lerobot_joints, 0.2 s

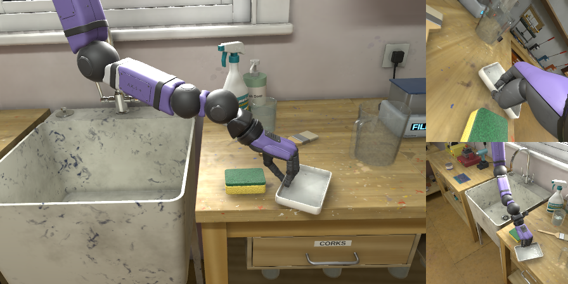R joints 26 4 78 -16 -37 -7, 497 -161 23, 15 -7 -99, 98 -9 16, 0, tips 16 46 120, 19 60 122, 2 53 123, -12 53 120, -28 55 107. Torso joints 470. Base. Camera 353 -836 488, -3 88 -47, 100 1 -4
{"j1.pos": 26.3, "j2.pos": 4.4, "j3.pos": 78.5, "j4.pos": -15.7, "j5.pos": -37.1, "j6.pos": -7.3, "grip.pos": 0, "thumb_x.pos": 16.1, "thumb_y.pos": 46.1, "thumb_z.pos": 119.6, "index_x.pos": 19.4, "index_y.pos": 59.7, "index_z.pos": 121.9, "middle_x.pos": 1.6, "middle_y.pos": 53.3, "middle_z.pos": 123.1, "ring_x.pos": -12.5, "ring_y.pos": 53.1, "ring_z.pos": 119.6, "little_x.pos": -28.0, "little_y.pos": 55.2, "little_z.pos": 107.0, "t1.pos": 469.9, "forward.pos": 0.0, "left.pos": 0.0, "turn_left.pos": 0.0}

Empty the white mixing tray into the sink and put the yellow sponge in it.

{"j1.pos": 26.4, "j2.pos": 4.0, "j3.pos": 80.9, "j4.pos": -16.2, "j5.pos": -39.1, "j6.pos": -6.5, "grip.pos": 0, "thumb_x.pos": 22.1, "thumb_y.pos": 79.1, "thumb_z.pos": 96.6, "index_x.pos": 20.4, "index_y.pos": 38.7, "index_z.pos": 114.9, "middle_x.pos": 4.6, "middle_y.pos": 39.3, "middle_z.pos": 116.1, "ring_x.pos": -12.5, "ring_y.pos": 52.1, "ring_z.pos": 119.6, "little_x.pos": -28.0, "little_y.pos": 54.2, "little_z.pos": 107.1, "t1.pos": 470.0, "forward.pos": 0.0, "left.pos": 0.0, "turn_left.pos": 0.0}
